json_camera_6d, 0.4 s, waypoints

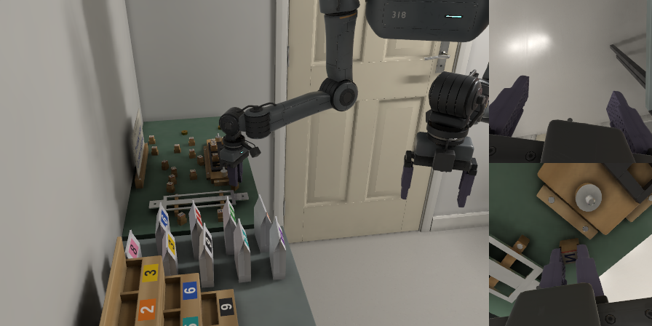R -29 55 1425, 3 87 49, 52 -43 74, 17. L 371 63 865, 2 87 48, -95 -13 27, 94. Base. Camera 773, -2 -87 -48
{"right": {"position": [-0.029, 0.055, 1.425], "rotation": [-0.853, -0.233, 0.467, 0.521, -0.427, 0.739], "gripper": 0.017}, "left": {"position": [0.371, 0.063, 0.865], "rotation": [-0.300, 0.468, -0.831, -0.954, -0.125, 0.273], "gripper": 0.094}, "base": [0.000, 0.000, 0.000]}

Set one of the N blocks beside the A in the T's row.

{"right": {"position": [-0.031, 0.015, 1.406], "rotation": [-0.844, -0.244, 0.478, 0.536, -0.422, 0.731], "gripper": 0.009}, "left": {"position": [0.371, 0.063, 0.865], "rotation": [-0.299, 0.468, -0.831, -0.954, -0.125, 0.273], "gripper": 0.094}, "base": [0.000, 0.000, 0.000]}
